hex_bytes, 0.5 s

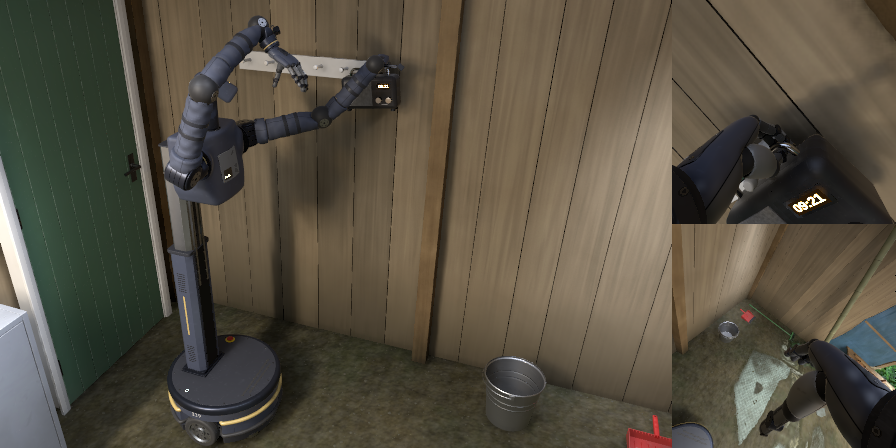R -159 515 2031, 0 100 0, 94 0 -35, 96, tips 15 -12 123, 21 106 124, 4 106 125, -13 107 122, -28 104 102. L 217 594 2568, 11 76 64, -20 64 -74, 0, tips 14 -58 117, 25 -60 123, 4 -64 123, -10 -43 56, -22 -42 51. Camera 2150, 0 46 89, 100 -1 0

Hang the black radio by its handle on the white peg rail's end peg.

80080080080080080000080080080080080080080080080080080080080080080080280780B800800800F117A495A8AD8227408227FF77E828800800800800800800
